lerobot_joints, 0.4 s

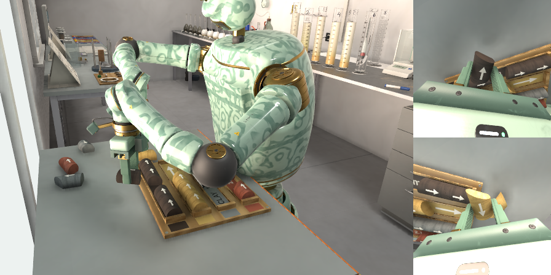R joints 113 26 -103 116 -116 94 33, 438 -70 82, 0 0 -100, 48 -88 0, 41. L joints 82 31 -63 106 129 -141 -91, 507 139 94, 0 1 -100, -55 -84 -1, 41. Torso joints 197. Base. Camera 634 920 526, -37 -84 -39, -92 39 2
{"right_j1.pos": 113.1, "right_j2.pos": 25.8, "right_j3.pos": -103.0, "right_j4.pos": 116.3, "right_j5.pos": -116.0, "right_j6.pos": 93.7, "right_j7.pos": 32.9, "right_grip.pos": 37, "left_j1.pos": 82.3, "left_j2.pos": 31.3, "left_j3.pos": -63.0, "left_j4.pos": 106.2, "left_j5.pos": 129.1, "left_j6.pos": -140.9, "left_j7.pos": -91.0, "left_grip.pos": 37, "t1.pos": 196.9, "forward.pos": 0.0, "left.pos": 0.0, "turn_left.pos": 0.0}

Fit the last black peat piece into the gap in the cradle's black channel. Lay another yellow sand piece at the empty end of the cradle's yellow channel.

{"right_j1.pos": 115.6, "right_j2.pos": 18.8, "right_j3.pos": -104.5, "right_j4.pos": 122.6, "right_j5.pos": -114.3, "right_j6.pos": 89.7, "right_j7.pos": 7.9, "right_grip.pos": 30, "left_j1.pos": 81.0, "left_j2.pos": 37.4, "left_j3.pos": -61.5, "left_j4.pos": 110.6, "left_j5.pos": 130.3, "left_j6.pos": -140.4, "left_j7.pos": -116.9, "left_grip.pos": 30, "t1.pos": 196.1, "forward.pos": 0.2, "left.pos": -0.2, "turn_left.pos": 0.0}
